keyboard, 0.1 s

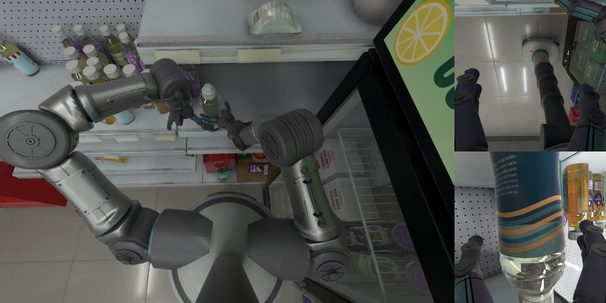R -43 552 382, -54 34 77, -82 0 -58, 83, tips 0 -49 96, 8 48 97, -8 48 97. L -109 463 268, 0 100 0, 100 0 -8, 83, tips 0 50 96, 8 -49 97, -8 -49 97. Camera 683, 0 92 39, 100 0 0

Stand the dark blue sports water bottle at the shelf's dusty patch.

R> a4 f2 w5
